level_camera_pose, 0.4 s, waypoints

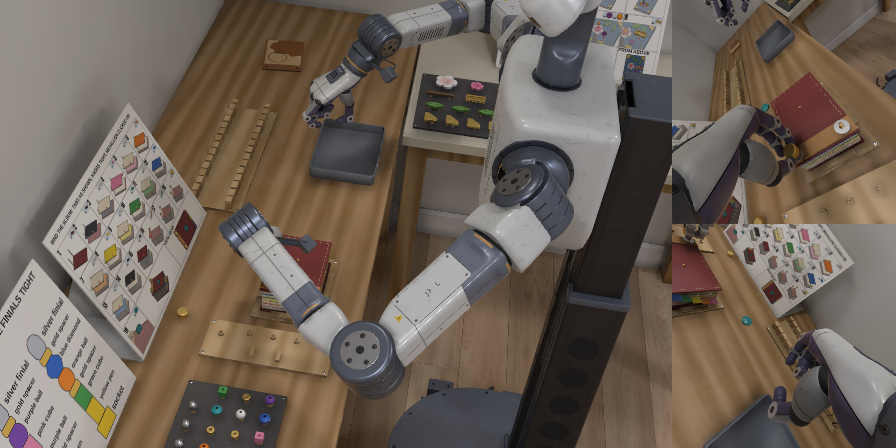R 50 1152 1620, -1 100 0, -94 -1 -35, 19, tips 17 23 106, 17 70 108, 6 43 74, -10 40 66, -21 39 60. L -58 1224 1244, -1 100 0, -17 0 -99, 9, tips 15 -35 124, 25 -63 126, 5 -55 124, -10 -43 56, -22 -42 51. Base. Camera 1325, 4 66 75, 100 -6 0
R512788655499600500406499465019t500500500i500500500m500500500r500500500l500500500 L485806561499600500483500401009t500500500i500500500m500500500r500500500l500500500 B500500500

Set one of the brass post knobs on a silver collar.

Ri499500500 L485808561499600500483500401000t504481493i496517494m500502499l500500501
